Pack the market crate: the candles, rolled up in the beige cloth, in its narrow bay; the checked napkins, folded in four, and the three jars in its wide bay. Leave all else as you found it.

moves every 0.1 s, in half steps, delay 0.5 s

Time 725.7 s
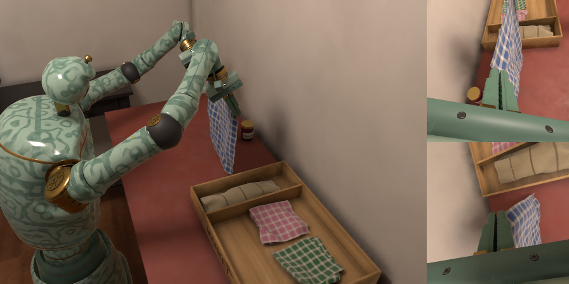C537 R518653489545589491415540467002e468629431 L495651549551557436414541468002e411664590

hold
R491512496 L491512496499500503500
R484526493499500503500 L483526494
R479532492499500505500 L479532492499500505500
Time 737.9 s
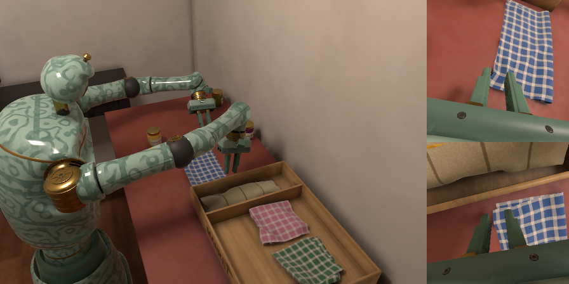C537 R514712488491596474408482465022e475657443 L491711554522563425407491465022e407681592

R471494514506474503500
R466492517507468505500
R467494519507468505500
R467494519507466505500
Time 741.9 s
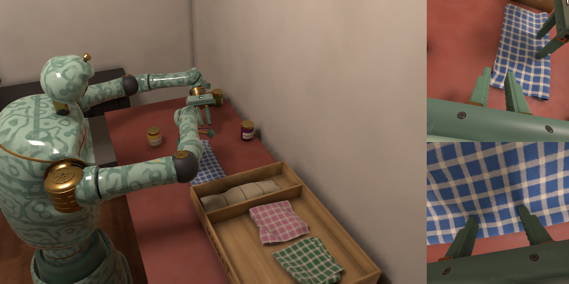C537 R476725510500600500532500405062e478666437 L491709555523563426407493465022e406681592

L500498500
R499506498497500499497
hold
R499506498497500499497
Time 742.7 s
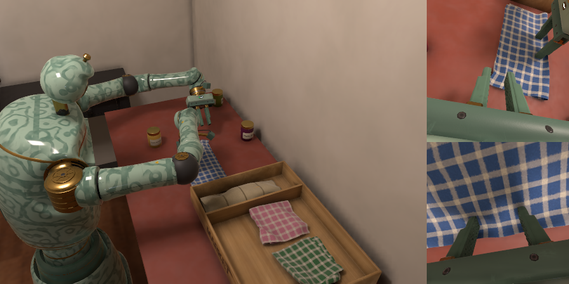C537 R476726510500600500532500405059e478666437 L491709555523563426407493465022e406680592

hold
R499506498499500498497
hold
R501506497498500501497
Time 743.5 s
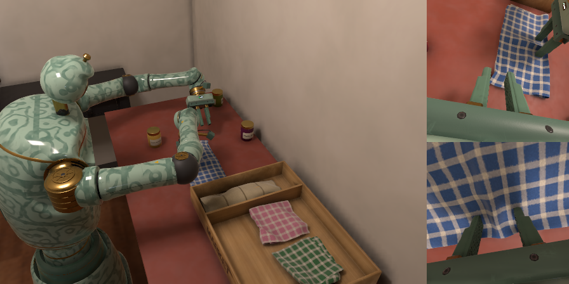C537 R476726510500600501532501405047e478666437 L491709555523563426407493465022e406680592

hold
R501506497497500499497
hold
R501506497500500500497
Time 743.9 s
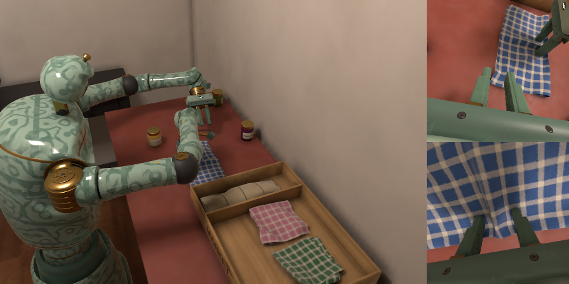C537 R476726510500600500532500405042e477666438 L491709555523563426407493465022e406680592

hold
R499506498497500499497
R499506498497500499500
R499506498499500498497
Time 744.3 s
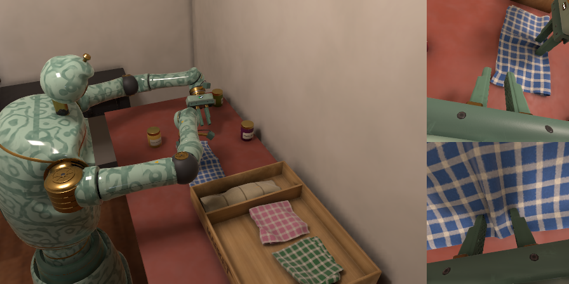C537 R476726510500600500532500405036e477666438 L491709555523563426407493465022e406680592

R499506498500500500500
R499506498498500501497
hold
R501506497499500498497
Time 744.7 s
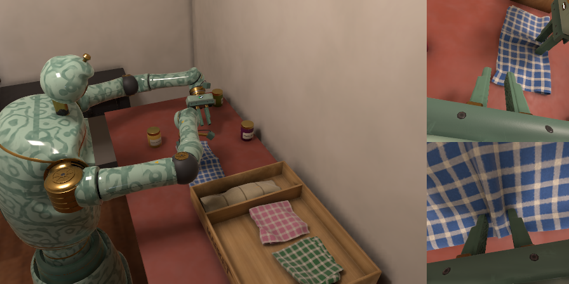C537 R476726510500600500532500405030e477666438 L491709555523563426407493465022e406680592

hold
R501506497500500500497
hold
R499506498497500499497
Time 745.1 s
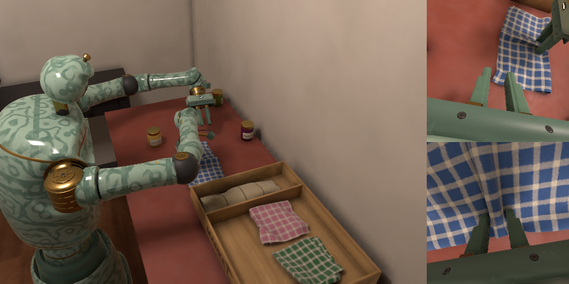C537 R476726510500600500532500405025e477666438 L491709555523563426407493465022e406680592

hold
R499506498499500498497
R501506497500500500500
R501506497500500500497
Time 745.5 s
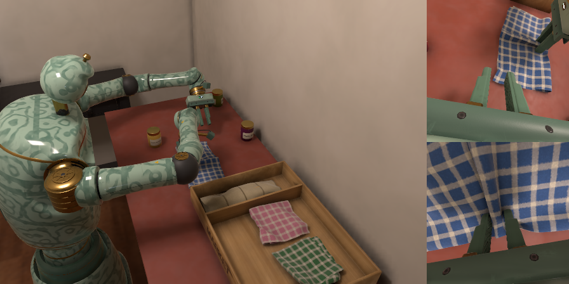C537 R476726510500600501532501405020e478666437 L491709555523563426407493465022e406680592

hold
hold
hold
hold
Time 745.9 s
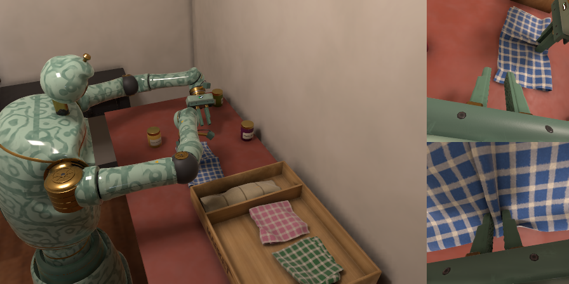C537 R476726510500600500532500405015e477666438 L491709555523563426407493465022e406680592

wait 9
R501506497498500501495
hold
hold
R499506498499500498500
hold
R499506498500500500497
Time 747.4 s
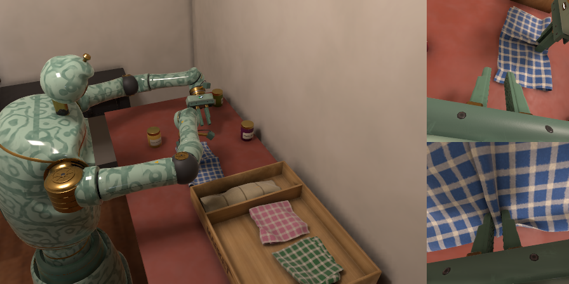C537 R476726510500600501532501405013e478666438 L491709555523563426407493465022e406680592

R499506498500500500497
R499506498500500500497
R499506498498500501497
R499506498498500501497
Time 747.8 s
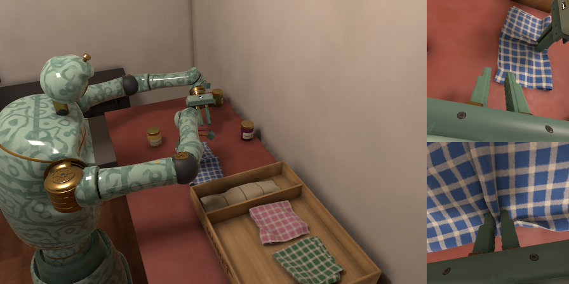C537 R476726510500600500532500405010e477666438 L491709555523563426407493465022e406680592

hold
R499504498500500500497
R499494498499500503500
R499482498499500505500
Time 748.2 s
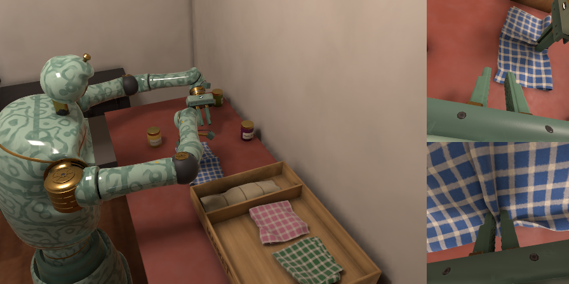C537 R476726510500600501532500405010e477666438 L491709555523563426407493465022e406680592

R499474498497500506497
R499470498497500506500
R498468501497500506497
R498470501497500506500
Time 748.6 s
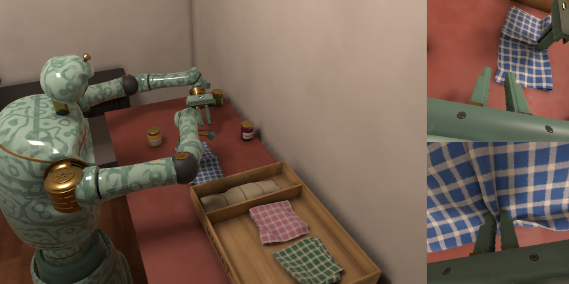C537 R476726510499600500532500405008e477666438 L491709555523563426407493465022e406680592

R500470500497500506500
R499472498497500506504
R499482498
hold
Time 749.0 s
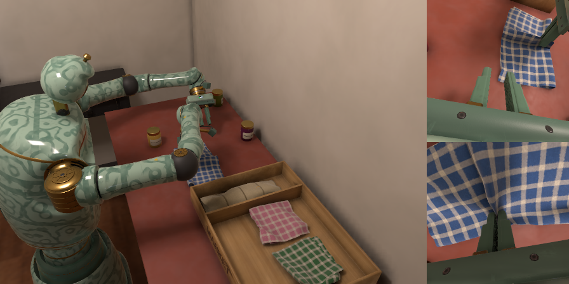C537 R476721510495600498532500405002e477664438 L491709555523563426407493465022e406680592

R500498500
hold
hold
hold
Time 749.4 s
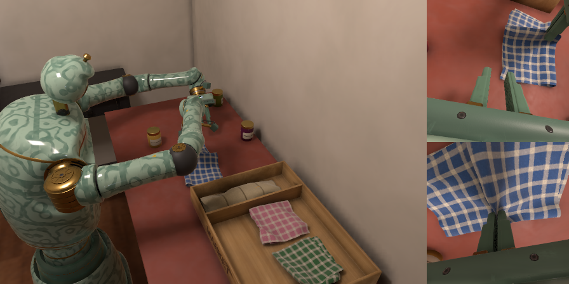C537 R476715510490599496533500405002e477660440 L491709555523563426407493465022e406680592

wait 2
R499480498500500507500
R500460500496500514500
R500450500494500517500
R500452500493500516500
R500452500493500516500
R500452500494500517500
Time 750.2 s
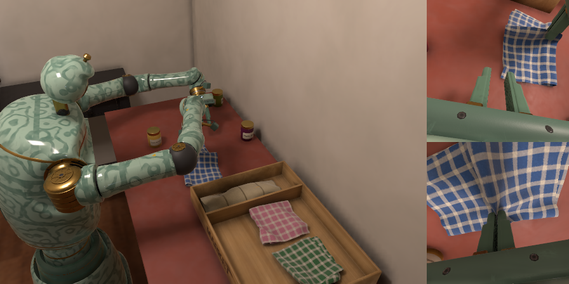C537 R476714510489599496532500405002e476659440 L491709555523563426407493465022e406680592

R500452500494500517500
R500454500495502515500
R500454500494502513500
R502456499494500513500
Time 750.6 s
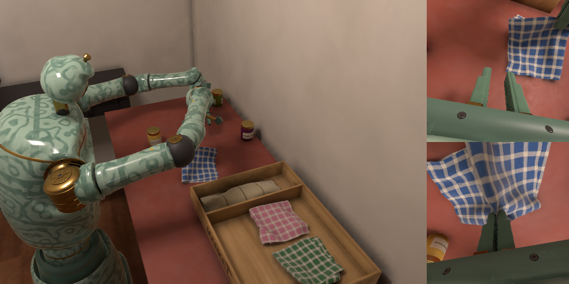C537 R476704510477597492533500405002e474653443 L491709555523563426407493465022e406680592

R500456500494500513500
R500458500495500512500
R499460498498500508500
R499466498499500505500
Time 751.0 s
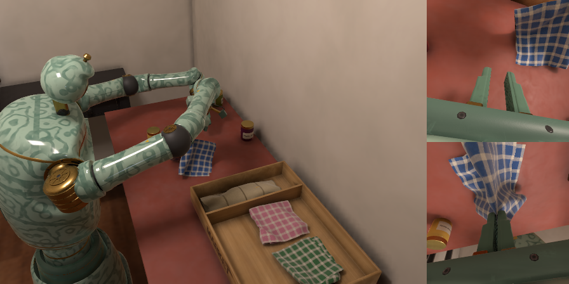C537 R477694510466593489532500405002e471648448 L491709555523563426407493465022e406680592

R499470498498500504500
R497472499
R497472499499500503500
R499474498499500503500
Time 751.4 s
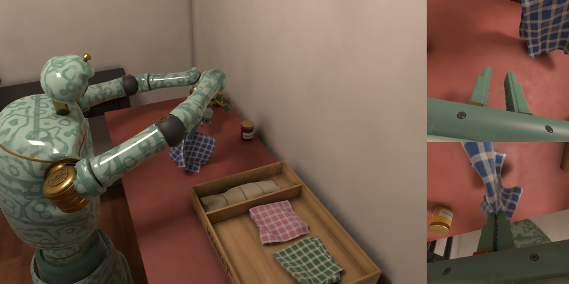C537 R477686510459590486532500405002e467643454 L491709555523563426407493465022e406680592

R500482500
hold
hold
hold
